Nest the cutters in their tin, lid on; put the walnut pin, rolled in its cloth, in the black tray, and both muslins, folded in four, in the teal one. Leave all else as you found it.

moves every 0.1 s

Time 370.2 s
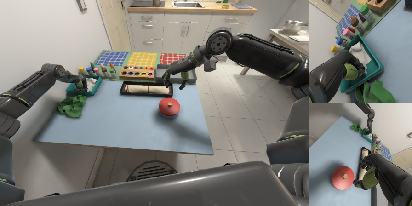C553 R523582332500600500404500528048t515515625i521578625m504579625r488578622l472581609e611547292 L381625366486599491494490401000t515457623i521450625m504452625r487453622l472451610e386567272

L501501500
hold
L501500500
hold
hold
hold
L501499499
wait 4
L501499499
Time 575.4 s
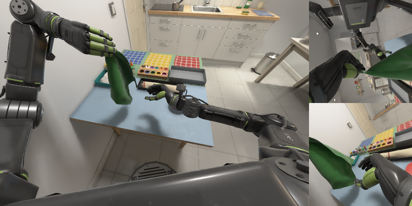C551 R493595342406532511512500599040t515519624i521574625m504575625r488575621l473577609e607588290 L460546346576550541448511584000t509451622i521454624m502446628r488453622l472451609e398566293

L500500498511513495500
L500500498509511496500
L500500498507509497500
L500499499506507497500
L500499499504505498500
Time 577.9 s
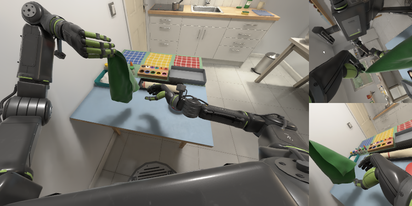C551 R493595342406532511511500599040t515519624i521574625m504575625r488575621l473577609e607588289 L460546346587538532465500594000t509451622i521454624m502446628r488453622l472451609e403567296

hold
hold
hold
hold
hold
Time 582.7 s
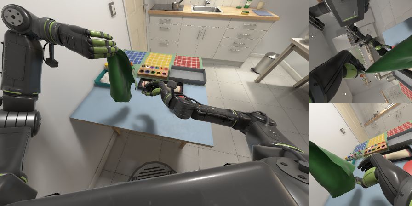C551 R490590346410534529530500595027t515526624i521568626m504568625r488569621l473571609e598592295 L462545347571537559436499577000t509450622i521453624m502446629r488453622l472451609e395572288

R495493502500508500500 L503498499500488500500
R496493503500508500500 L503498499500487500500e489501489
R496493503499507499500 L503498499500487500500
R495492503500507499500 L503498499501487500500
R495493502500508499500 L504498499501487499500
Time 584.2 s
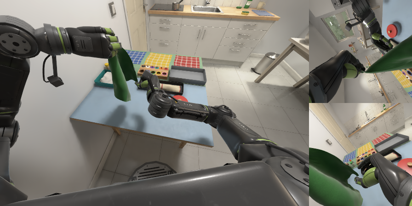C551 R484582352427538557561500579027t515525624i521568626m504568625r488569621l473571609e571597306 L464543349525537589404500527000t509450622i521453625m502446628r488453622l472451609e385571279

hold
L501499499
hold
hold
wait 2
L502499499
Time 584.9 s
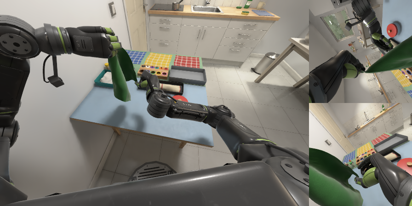C551 R484582352428538558562500578027t515525624i521568626m504568625r488569621l473571609e571598307 L464543349524537590403500526000t509450622i521453625m502446628r488453622l472451609e385570279

R502498499
hold
L502498499
hold
hold
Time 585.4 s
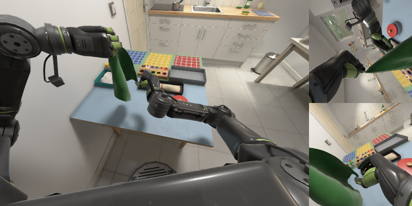C551 R484582352428538558562500578027t515525624i521568626m504568625r488569621l473571609e571598307 L464543349524537590403500526000t509450622i521453625m502446628r488453622l472451609e385570279

hold
hold
hold
hold
hold
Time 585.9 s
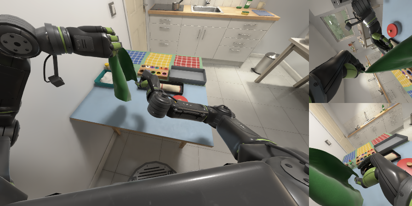C551 R484582352428538558562500578027t515525624i521568626m504568625r488569621l473571609e571598307 L464543349524537590403500526000t509450622i521453625m502446628r488453622l472451609e385570279

hold
hold
hold
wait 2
R500500500
R500501501
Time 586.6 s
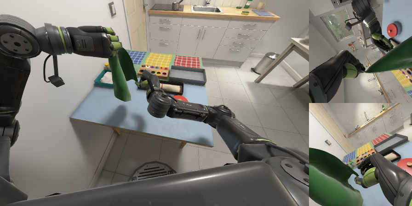C551 R484582352428538558562500578027t515525624i521568626m504568625r488569621l473571609e571598307 L464543349524537590403500526000t509450622i521453625m502446628r488453622l472451609e385570279

R500501502
R500502504
R499503506
R499504507e502497501
R498505508
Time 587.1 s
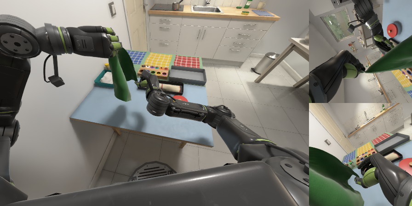C551 R483584354428538558562500578027t515525624i521568626m504568625r488569621l473571609e571597307 L464543349524537590403500526000t509450622i521453625m502446628r488453622l472451609e385570279

R497505508
R494505508
R493505507 L501499499
R493504506
R494503505
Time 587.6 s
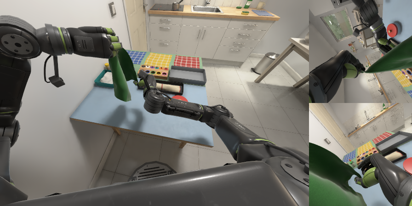C553 R479589353427538557562500579027t515525624i521568626m504568625r488569621l473571609e569599301 L464545342524537590403500525000t509450622i521453625m502446628r488453622l472451609e385572272

R496502504 L501499499
R497502503
R498501502
R499500501
hold
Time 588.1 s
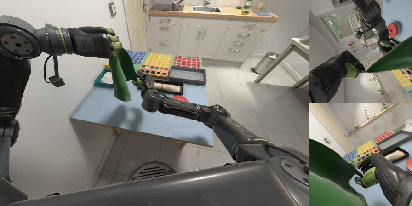C553 R477590355427538557562500579027t515525624i521568626m504568625r488569621l473571609e567600301 L464545342524537590403500525000t509450622i521453625m502446628r488453622l472451609e385572272

hold
R501499499
hold
Rt500505500i500494500m500496501r500496500l500495500
R500499500
R500500501t500505500i500493500m500495500r500496500l500495500
R500501503t500504500i500493500m500494500r500496500l500495500
R500501504t500504500i500494500m500494500r500496500l500495500
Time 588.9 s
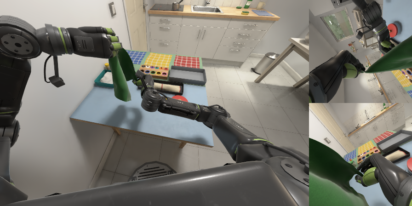C553 R477591356427538557562500579015t515531624i521560626m504562625r488564621l473565609e566600301 L464545342524537590403500525000t509450622i521453625m502446628r488453622l472451609e385572272

R500501503t500504500i500493500m500495500r500496500l500495500
R500500502t500504500i500493500m500494500r500496500l500495500
Rt500504500i500494499m500494500r500496500l500495500
Rt500505500m500494500r500496500l500495500
Rt500505500i500495499m500494500r500495500l500495500
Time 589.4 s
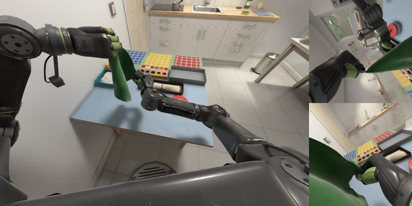C553 R476591357427538557562500579000t515537625i521551625m504553626r488558621l472557609e566600301 L464545342524537590403500525000t509450622i521453625m502446628r488453622l472451609e385572272

Rt500505500i500496499m500494500r500495500l500495500
Rt500507500m501494499r500495500l500495500
Rt500511497i499495498m501495498r500492500l500495500
Rt502527489i498486494m501491495
Rt505539480i497478490m501487493
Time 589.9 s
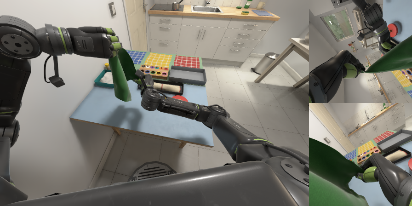C553 R476591357427538557562500579000t515538626i521551626m504550627r487550622l472550609e566600301 L464545342524537590403500525000t509450622i521453625m502446628r488453622l472451609e385572272

Rt505542476i497476488m501486492
Rt505540477
hold
hold
hold
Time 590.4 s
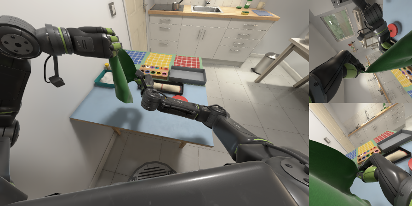C553 R476591357427538557562500579000t517540625i522552626m506549627r488547621l472549609e566600301 L464545342524537590403500525000t509450622i521453625m502446628r488453622l472451609e385572272

hold
hold
hold
hold
hold
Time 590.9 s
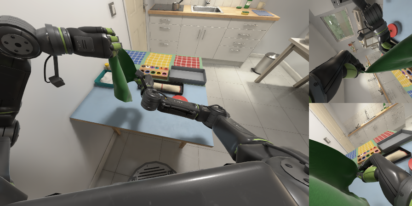C553 R476591357427538557562500579000t517540625i522552626m506549627r488547621l472549609e566600301 L464545342524537590403500525000t509450622i521453625m502446628r488453622l472451609e385572272

hold
hold
hold
hold
hold
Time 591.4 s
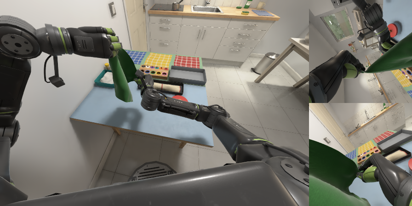C553 R476591357427538557562500579000t517540625i522552626m506549627r488547621l472549609e566600301 L464545342524537590403500525000t509450622i521453625m502446628r488453622l472451609e385572272

hold
hold
hold
hold
hold
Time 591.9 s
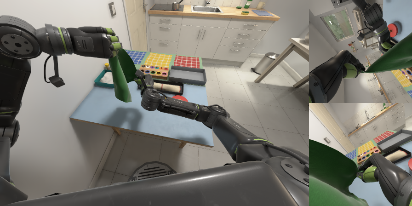C553 R476591357427538557562500579000t517540625i522552626m506549627r488547621l472549609e566600301 L464545342524537590403500525000t509450622i521453625m502446628r488453622l472451609e385572272

hold
hold
hold
hold
hold
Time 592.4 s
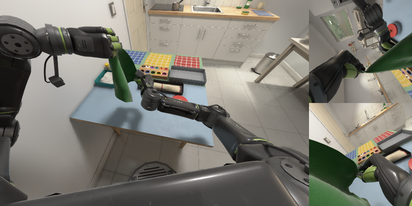C553 R476591357427538557562500579000t517540625i522552626m506549627r488547621l472549609e566600301 L464545342524537590403500525000t509450622i521453625m502446628r488453622l472451609e385572272

hold
hold
R500499499501499499500
R500498500501498498500 L500500498500499501500
R500497501501497497500e504493505 L500501497
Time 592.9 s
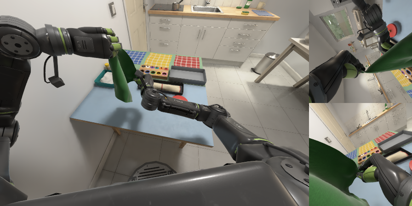C553 R476591357427539556560498580000t517540625i522552626m507550627r488547621l472549609e566599301 L464545342523537590403500525000t509450622i521453625m502446628r488453622l472451609e385572271

R500497502501496496500 L499501496
R499497502502494495500 L498501496499500500500
R498495503503493494500 L498502495
R498495504503492492500 L497503494499500500500
R498494505503491491500 L497504494499499500500
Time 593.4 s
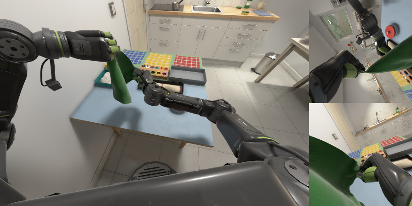C553 R475590359426545550550489586000t516541625i522552626m507550627r488547621l472549609e570594304 L462546340523539589403500525000t509450622i521453625m502446628r488453622l472451609e384572269

R497494505503490491500 L497504494499499501500
R497493505503490490500 L497504493498500501500
R497493505503491490500e506481509 L497504493
R496493505503491491500 L496505494499499500500
R496493505504490491500 L496505494499499500500
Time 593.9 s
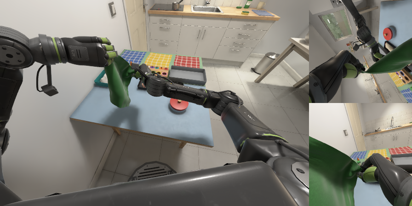C553 R472587362427556539531476592000t516542624i522552626m507550627r488547621l472549609e573585308 L460550337522541589403500524000t509450622i521453625m502446629r488453622l472451609e381573265

R497493505504490491500 L497505493499500501500
R497492505503490491500t505538478 L497505493498500501500
R497492505503490491500 L497505493498499500500
R497492505503491490500 L497505493499499500500
R496492505503491490500 L497506494499499501500
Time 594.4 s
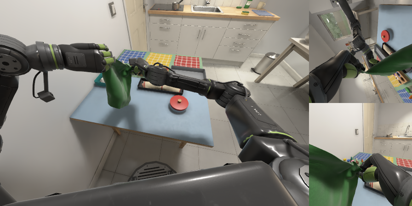C553 R470584365432567529508467594000t515542624i522551626m507550627r488547621l472549609e575576312 L457553333521543588403500523000t509450622i521453625m502446629r488453622l472451609e379574261

R496491505504490491500 L497506494
R496492505504490491500e500477506 L497506494498500500500
R496492505503490491500i496476488 L497506494498500500500
R496491504503491491500 L497506494
R495491503503491491500 L497506494499499501500
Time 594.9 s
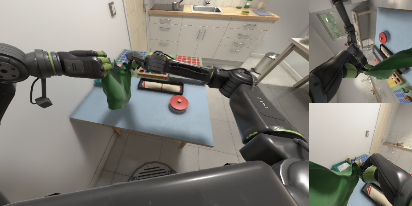C553 R467580368440577522484462591000t515543624i522551626m507551627r488547621l472549609e574564315 L455557331520546587403500522000t509450622i521453625m502446629r488453622l472451609e377574256

R495491503503490490500 L497506494498499501500
R496491504504490490500 L498506494
R496492504504490491500 L498506495499500500500e496499491
R495492503503491491500t506536479 L497507496
R495491503503491491500 L497507495498500501500
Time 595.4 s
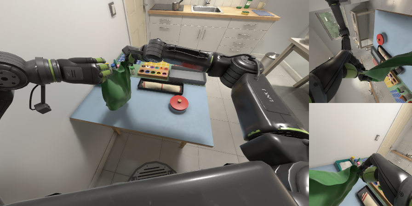C553 R464576370453586517459462583000t514544623i522551626m507552628r488547621l472549609e570552316 L453562328519548586402500522000t509450622i521453624m502446629r488453622l472451609e374574251

R495491502503490491500 L498506495
R495491502504490491500 L498506495498499500500
R496492502504491490500 L498506496
R495491502504490490500 L498506496499499501500
R495492502503490491500 L497506496499499501500
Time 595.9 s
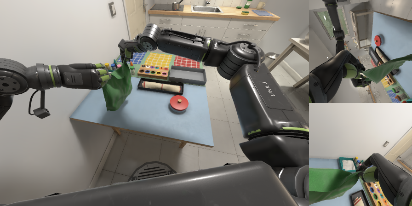C553 R461573371465592515439466572000t514545623i522551626m507552628r488547621l472549609e564544317 L451566326518550585402500520000t509450622i521453624m502446629r488453622l472451609e373574247

R495493501503491491500 L497506496
R496493501503492492500 L498505497499500500500
R497493501503492493500 L499504497498500500500
R498495501503494494500 L499503498
R498496500502495495500 L500502498
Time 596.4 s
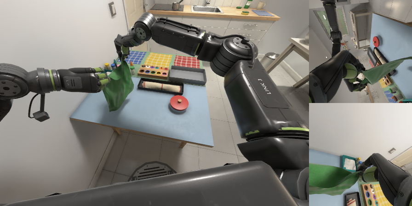C553 R459570373477596515424473559000t514545623i522551626m507553628r488547621l472549609e557540317 L449569325517552583402500520000t509450622i521453624m502446629r488453622l472451609e372574244

R499496499501497497500 L500501498
R500497499501498498500
R501498499
hold
hold
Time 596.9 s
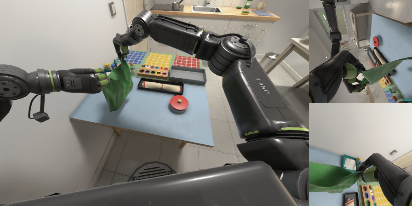C553 R459569373480597515422475557000t514545623i522551626m507553628r488547621l472549609e555540317 L449569325517552583402500520000t509450622i521453624m502446629r488453622l472451609e372574243

hold
hold
hold
hold
hold
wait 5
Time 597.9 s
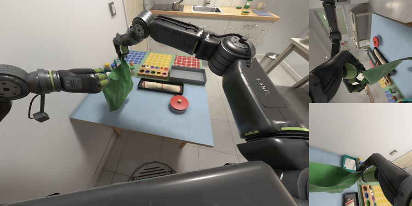C553 R459569373480597515422474557000t514545623i522551626m507553628r488547621l472549609e555540317 L449569325517552583402500520000t509450622i521453624m502446629r488453622l472451609e372574243

R501501499 L501502499
R501508499e499506500 L501508499e500508500
R501516499e499514500 L501516499e500516501
R502522499e499522500 L501522499e500521500
R501523499e499524500 L501523499e500522499
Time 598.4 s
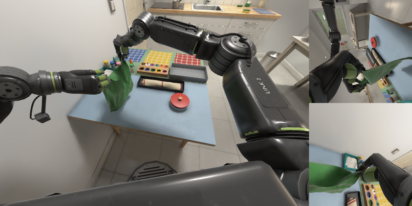C552 R459571377480597515422475557000t514545623i522551626m507553628r488547621l472549609e555538322 L449571329517552583402500520000t509450622i521453624m502446629r488453622l472451609e372573246

R501522499e499523500 L501522499e500522500
R501518499e498521500 L501518499e501521503
R501509499e498515500 L501510499e501516504
hold
R502498499
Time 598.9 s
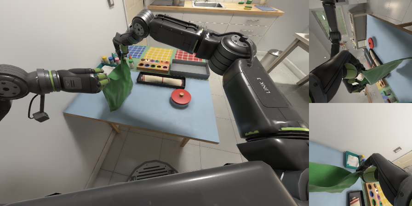C552 R456569378479597515422474557000t514545623i522551626m507553628r488547621l472549609e552539322 L447569330517552583402500520000t509450622i521453624m502446629r488453622l472451609e370574248

hold
hold
hold
R501499499500499500500 L501499498
R501498500500498499500 L502498498
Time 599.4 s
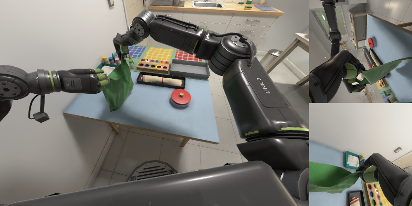C552 R456569378480597515421475556000t514545623i522551626m507553628r488547621l472549609e552539322 L447569329517552583402500520000t509450622i521453624m502446629r488453622l472451609e369574248

R502498501499496499500 L502497497499499501500
R502497501499495499500 L501497497
R502497502499495498500 L501498496
R502497501499495498500 L501498496
R501498500499495499500 L501498497
